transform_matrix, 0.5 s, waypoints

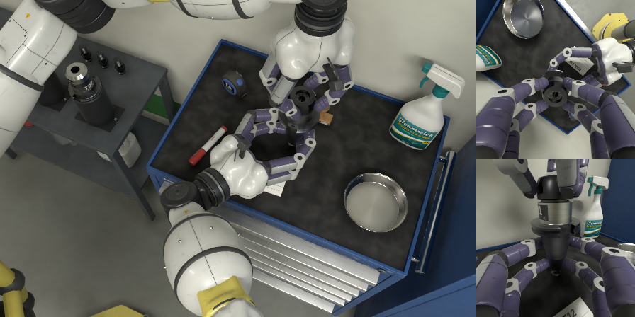R 816 319 1035, 93 34 -16, 34 -94 0, 52, tips 29 -38 234, 29 40 234, -29 31 233, -29 -29 232. L 824 322 1178, 0 0 -100, -100 5 0, 32, tips 31 28 234, 29 -30 234, -29 -30 234, -29 29 234. Camera 512 -135 1987, 14 41 -90, 94 -35 -1
right matrix: 0.150 0.344 0.927 0.816 0.059 -0.939 0.339 0.319 0.987 0.004 -0.162 1.035; gripper: 0.052; thumb: 0.029 -0.038 0.234; index: 0.029 0.040 0.234; middle: -0.029 0.031 0.233; ring: -0.029 -0.029 0.232
left matrix: -0.050 -0.999 0.005 0.824 -0.999 0.050 -0.001 0.322 0.001 -0.005 -1.000 1.178; gripper: 0.032; thumb: 0.031 0.028 0.234; index: 0.029 -0.030 0.234; middle: -0.029 -0.030 0.234; ring: -0.029 0.029 0.234

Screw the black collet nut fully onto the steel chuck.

right matrix: 0.146 0.344 0.928 0.816 0.053 -0.939 0.340 0.319 0.988 -0.001 -0.155 1.035; gripper: 0.038; thumb: 0.029 -0.009 0.224; index: 0.030 -0.002 0.218; middle: -0.028 0.003 0.223; ring: -0.028 0.001 0.219
left matrix: -0.041 -0.999 0.002 0.824 -0.999 0.041 0.003 0.323 -0.003 -0.002 -1.000 1.178; gripper: 0.059; thumb: 0.029 0.041 0.234; index: 0.029 -0.042 0.234; middle: -0.029 -0.041 0.234; ring: -0.029 0.041 0.234
